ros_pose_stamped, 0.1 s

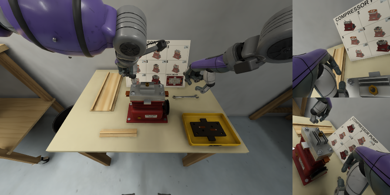R 451 -175 232, 0 0 -100, 87 50 0, 9, tips 17 30 106, 17 65 108, 7 44 74, -10 40 66. L 512 64 219, -1 0 -100, -90 -44 1, 9, tips 18 -30 107, 18 -64 108, 7 -44 74, -10 -40 66. Base. Head 0 48. Camera 181 0 477, 67 0 -74, 0 -100 0
right_pose: {position: {x: 0.4515, y: -0.1746, z: 0.2315}, orientation: {x: -0.501, y: -0.865, z: -0.001, w: 0.000}}
right_gripper: {position: 0.0092}
right_thumb: {thumb_x: 0.0171, thumb_y: 0.0299, thumb_z: 0.1065}
right_index: {index_x: 0.0175, index_y: 0.0646, index_z: 0.1081}
right_middle: {middle_x: 0.0067, middle_y: 0.0435, middle_z: 0.0742}
right_ring: {ring_x: -0.0098, ring_y: 0.0400, ring_z: 0.0661}
left_pose: {position: {x: 0.5120, y: 0.0636, z: 0.2195}, orientation: {x: 0.849, y: -0.528, z: -0.002, w: 0.003}}
left_gripper: {position: 0.0091}
left_thumb: {thumb_x: 0.0179, thumb_y: -0.0296, thumb_z: 0.1069}
left_index: {index_x: 0.0176, index_y: -0.0638, index_z: 0.1081}
left_middle: {middle_x: 0.0066, middle_y: -0.0436, middle_z: 0.0737}
left_ring: {ring_x: -0.0096, ring_y: -0.0400, ring_z: 0.0662}
base: {forward: 0.0000, left: 0.0000, turn_left: 0.000}
head: {pan: -0.001, tilt: 0.836}

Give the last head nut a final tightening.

right_pose: {position: {x: 0.4513, y: -0.1743, z: 0.2318}, orientation: {x: -0.502, y: -0.865, z: -0.002, w: 0.001}}
right_thumb: {thumb_x: 0.0172, thumb_y: 0.0300, thumb_z: 0.1065}
right_index: {index_x: 0.0172, index_y: 0.0652, index_z: 0.1081}
right_middle: {middle_x: 0.0066, middle_y: 0.0436, middle_z: 0.0744}
right_ring: {ring_x: -0.0098, ring_y: 0.0400, ring_z: 0.0662}
left_pose: {position: {x: 0.5150, y: 0.0566, z: 0.1985}, orientation: {x: 0.863, y: -0.505, z: -0.001, w: 0.004}}
left_gripper: {position: 0.0093}
left_thumb: {thumb_x: 0.0184, thumb_y: -0.0293, thumb_z: 0.1068}
left_index: {index_x: 0.0175, index_y: -0.0636, index_z: 0.1080}
left_middle: {middle_x: 0.0066, middle_y: -0.0437, middle_z: 0.0738}
left_ring: {ring_x: -0.0096, ring_y: -0.0400, ring_z: 0.0663}
base: {forward: 0.0002, left: -0.0001, turn_left: 0.000}
